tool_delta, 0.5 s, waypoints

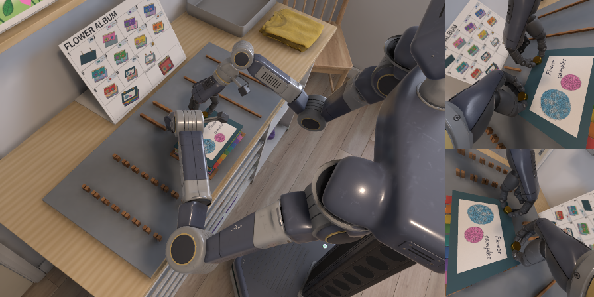R 1 857 717, 0 100 0, -94 0 -33, 18, tips 15 30 124, 24 63 125, 6 61 125, -9 40 59, -21 40 53. L -57 859 620, 0 100 -1, 30 -1 -95, 17, tips 15 -32 124, 24 -65 125, 6 -63 125, -10 -40 58, -21 -40 53. Base. Camera 941, 6 83 56, 100 -7 0

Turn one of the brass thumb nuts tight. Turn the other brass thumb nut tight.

R500500500499500513485t502513497i499495499m500496498r499501498l500502498 L500500500501501512485t500489497i499506498m500507497r499499498l500499499 B500500500
